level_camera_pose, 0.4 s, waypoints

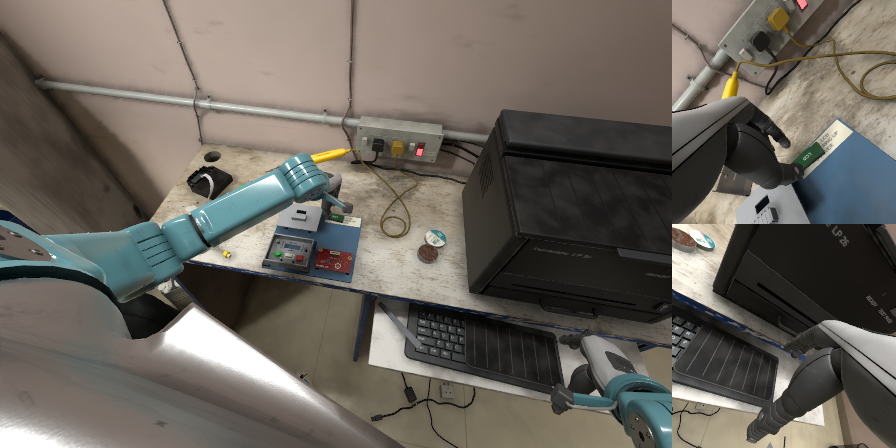R 381 558 105, 0 100 0, 52 0 85, 96, tips 15 -12 123, 21 106 124, 4 106 125. L -13 580 480, 0 100 0, -29 0 -96, 14, tips 15 -26 124, 16 -68 126, 7 -44 74. Base. Head 31 53. Camera 626, 0 80 60, 100 0 0
R595640276500600500552500585096t500500500i500500500m500500500 L497645370500600500471500404014t500500500i500500500m500500500 B500500500 E500500

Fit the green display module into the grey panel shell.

L497646370501600500471500404015i500499500
